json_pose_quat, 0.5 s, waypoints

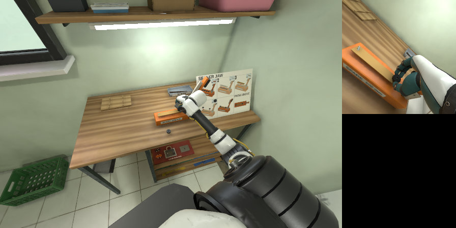R 516 -432 883, 15 -2 -99, 98 -14 15, 19, tips 14 30 123, 23 64 125, 6 63 124, -10 40 63, -21 40 57. Base. Head -34 45. Camera 75 -51 1449, 56 -39 -73, -56 -83 2
{"arm": {"position": [0.516, -0.432, 0.883], "rotation": [0.054, 0.755, 0.652, 0.049], "gripper": 0.019, "thumb": [0.014, 0.030, 0.123], "index": [0.023, 0.064, 0.125], "middle": [0.006, 0.063, 0.124], "ring": [-0.010, 0.040, 0.063], "little": [-0.021, 0.040, 0.057]}, "base": [0.000, 0.000, 0.000], "head": [-0.595, 0.787]}

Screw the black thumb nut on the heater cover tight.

{"arm": {"position": [0.517, -0.431, 0.883], "rotation": [0.070, 0.974, 0.215, 0.017], "gripper": 0.004, "thumb": [0.017, 0.048, 0.117], "index": [0.023, 0.054, 0.122], "middle": [0.006, 0.054, 0.121], "ring": [-0.010, 0.040, 0.059], "little": [-0.021, 0.040, 0.054]}, "head": [-0.592, 0.788]}
